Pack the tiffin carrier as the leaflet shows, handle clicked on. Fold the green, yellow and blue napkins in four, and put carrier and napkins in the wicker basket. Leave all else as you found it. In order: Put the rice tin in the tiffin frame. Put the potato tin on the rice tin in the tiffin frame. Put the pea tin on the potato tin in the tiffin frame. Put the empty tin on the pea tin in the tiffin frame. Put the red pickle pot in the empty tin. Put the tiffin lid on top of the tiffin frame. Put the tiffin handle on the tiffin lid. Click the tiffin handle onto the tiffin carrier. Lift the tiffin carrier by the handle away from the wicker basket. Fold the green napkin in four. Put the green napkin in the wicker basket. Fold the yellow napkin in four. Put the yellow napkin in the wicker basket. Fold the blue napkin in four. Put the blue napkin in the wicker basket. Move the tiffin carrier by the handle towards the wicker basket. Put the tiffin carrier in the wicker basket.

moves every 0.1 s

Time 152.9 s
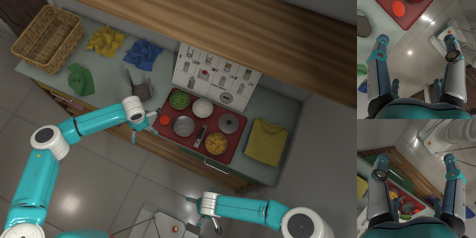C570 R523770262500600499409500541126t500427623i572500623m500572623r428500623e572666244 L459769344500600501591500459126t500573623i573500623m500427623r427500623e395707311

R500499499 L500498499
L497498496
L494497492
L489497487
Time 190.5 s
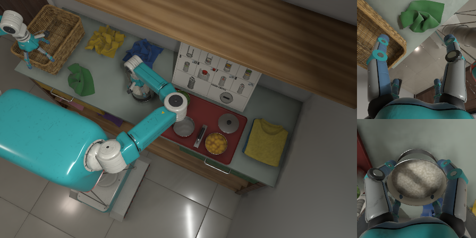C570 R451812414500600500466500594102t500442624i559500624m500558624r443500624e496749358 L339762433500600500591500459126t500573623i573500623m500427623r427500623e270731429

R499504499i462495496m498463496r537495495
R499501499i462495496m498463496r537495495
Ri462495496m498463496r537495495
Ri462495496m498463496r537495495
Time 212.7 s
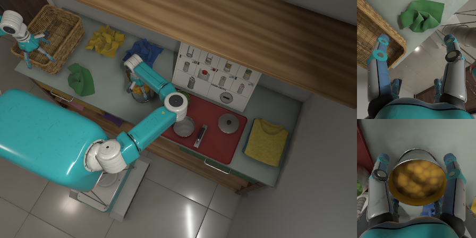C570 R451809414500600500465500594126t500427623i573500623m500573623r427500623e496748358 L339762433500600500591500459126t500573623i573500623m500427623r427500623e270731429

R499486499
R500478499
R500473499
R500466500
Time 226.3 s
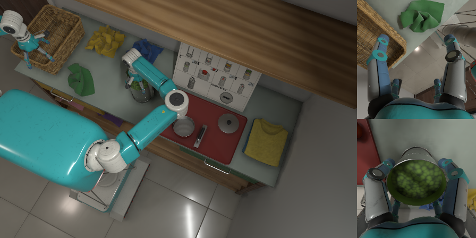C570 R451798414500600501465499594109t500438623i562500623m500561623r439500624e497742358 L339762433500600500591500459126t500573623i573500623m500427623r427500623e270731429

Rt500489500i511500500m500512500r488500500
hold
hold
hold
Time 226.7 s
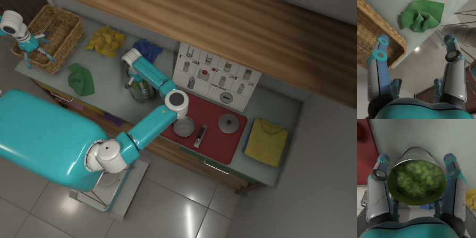C570 R451798414500600501465500594126t500427623i573500623m500573623r427500623e497742358 L339762433500600500591500459126t500573623i573500623m500427623r427500623e270731429

hold
hold
R499493499
R499486499
R500479499
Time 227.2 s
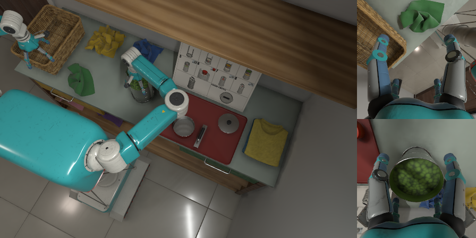C570 R450794414500600501465499594126t500427623i573500623m500573623r427500623e497741358 L339762433500600500591500459126t500573623i573500623m500427623r427500623e270731429

R500473499499501500500
R500466499
R500461500
R501460499
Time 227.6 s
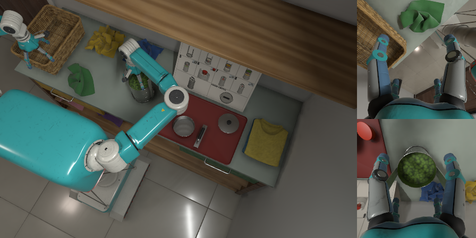C570 R451780414500600500465500594126t500427623i573500623m500573623r427500623e497734358 L339762433500600500591500459126t500573623i573500623m500427623r427500623e270731429

R504464496
R513476488
R523489481
R530496476500500501500e523496469
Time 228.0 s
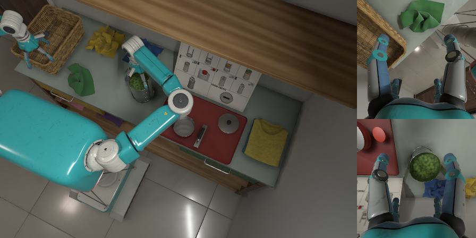C570 R458772408500600500465500594126t500427623i573500623m500573623r427500623e501729353 L339762433500600500591500459126t500573623i573500623m500427623r427500623e270731429

R531498474
R531499474
R529499476
R518498485
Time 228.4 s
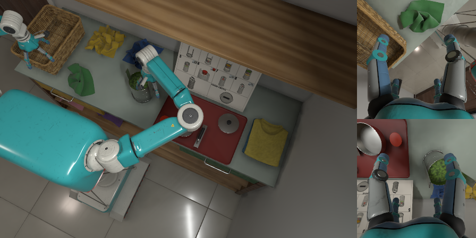C570 R471772397499600500466500594126t500427623i573500623m500573623r427500623e510728338 L339762433500600500591500459126t500573623i573500623m500427623r427500623e270731429

R506498495
R500499500
hold
hold
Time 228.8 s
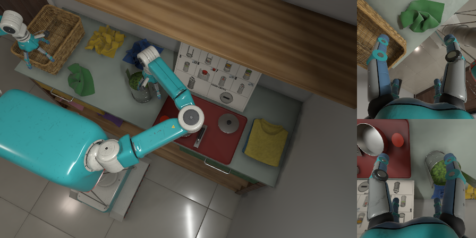C570 R471772397499600500465500594126t500427623i573500623m500573623r427500623e510728337 L339762433500600500591500459126t500573623i573500623m500427623r427500623e270731429

hold
R511503488
R522508477
R527510471
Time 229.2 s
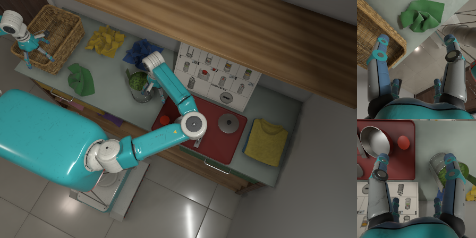C570 R477774391499600500466500594126t500427623i573500623m500573623r427500623e513728330 L339762433500600500591500459126t500573623i573500623m500427623r427500623e270731429

R527510471
R526510472
R526510472500500499500
R527510472
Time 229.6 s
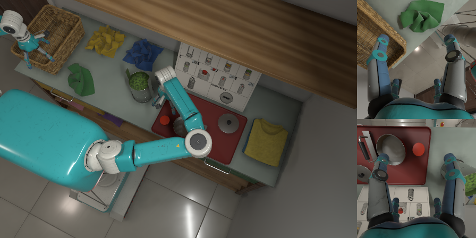C570 R489779379500600500466500594126t500427623i573500623m500573623r427500623e516728314 L339762433500600500591500459126t500573623i573500623m500427623r427500623e270731429

R526510472
R524511474
R523513475
R521516478
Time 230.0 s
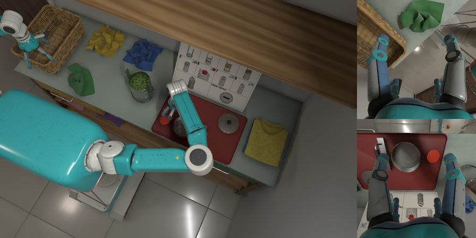C570 R499785368500600500466500594126t500427623i573500623m500573623r427500623e516725299 L339762433500600500591500459126t500573623i573500623m500427623r427500623e270731429

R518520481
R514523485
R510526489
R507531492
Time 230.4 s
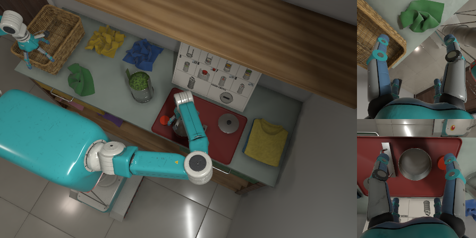C570 R505796362500600500466500594126t500427623i573500623m500573623r427500623e515725292 L339762433500600500591500459126t500573623i573500623m500427623r427500623e270731429

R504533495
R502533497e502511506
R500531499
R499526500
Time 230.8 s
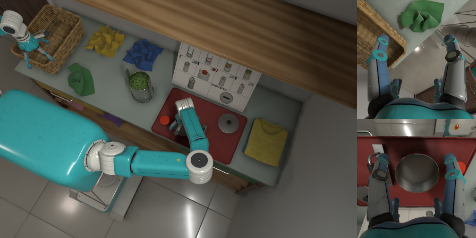C570 R505811361500600500466500594126t500427623i573500623m500573623r427500623e516730294 L339762433500600500591500459126t500573623i573500623m500427623r427500623e270731429

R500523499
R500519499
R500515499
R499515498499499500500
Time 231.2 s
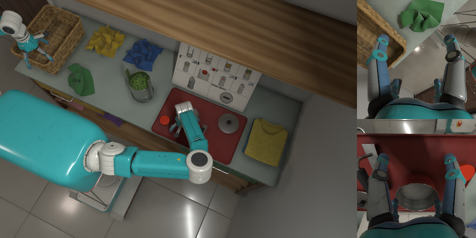C570 R506816362501600503466498594126t500427623i573500623m500578621r423500621e517734295 L338762433501600500591499459126t500573623i573500623m500427623r427500623e270731429

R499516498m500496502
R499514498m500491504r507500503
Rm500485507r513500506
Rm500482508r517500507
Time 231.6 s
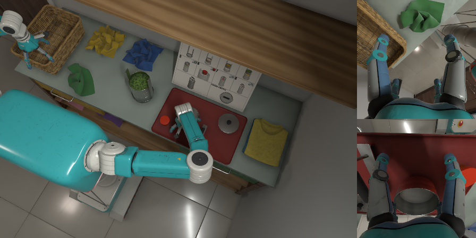C570 R506820362501600503465498594126t500427623i573500623m500584617r416500617e517736295 L338762433500600500591500459126t500573623i573500623m500427623r427500623e270731429

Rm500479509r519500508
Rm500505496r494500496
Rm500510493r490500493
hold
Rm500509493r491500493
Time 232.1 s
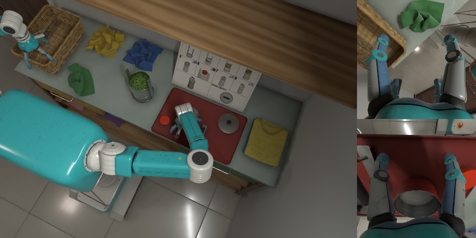C570 R506821361501600501465499594126t500427623i573500623m500592612r409500613e517736296 L339762433500600500591500459126t500573623i573500623m500427623r427500623e270731429

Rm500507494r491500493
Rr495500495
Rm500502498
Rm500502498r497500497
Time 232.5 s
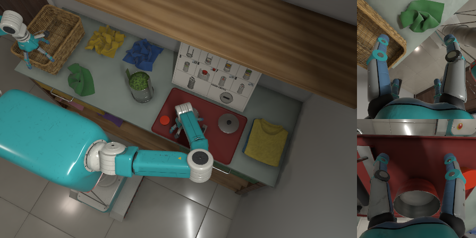C570 R506821361500600500465500594126t500427623i573500623m500598607r403500608e517736296 L339762433500600500591500459126t500573623i573500623m500427623r427500623e270731429

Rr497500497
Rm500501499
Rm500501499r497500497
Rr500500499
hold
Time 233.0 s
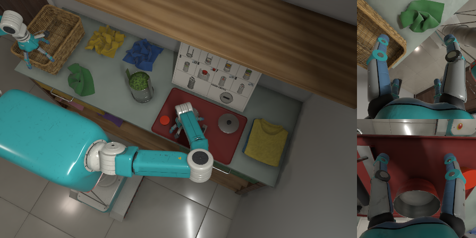C570 R506821361500600500465500594126t500427623i573500623m500600605r401500605e517736296 L339762433500600500591500459126t500573623i573500623m500427623r427500623e270731429

R500499500r501500501
R501499502m500501499r501500500
R502499504r499500499
R502498506
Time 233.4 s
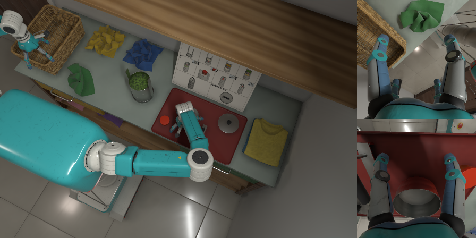C570 R506821362500600500465500594126t500427623i573500623m500601604r404500608e517737297 L339762433500600500591500459126t500573623i573500623m500427623r427500623e270731429

R503498507
R505499510
R506499512r499500499
R506499513
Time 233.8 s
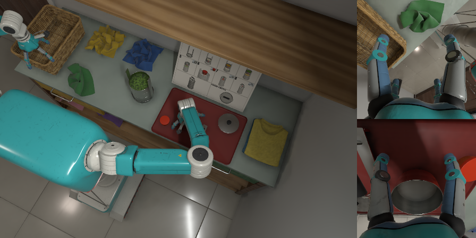C570 R508821367500600500465500594126t500427623i573500623m500601604r403500607e517739300 L339762433500600500591500459126t500573623i573500623m500427623r427500623e270731429

R505499512
R504499511
R505498510500501500500
R504498508
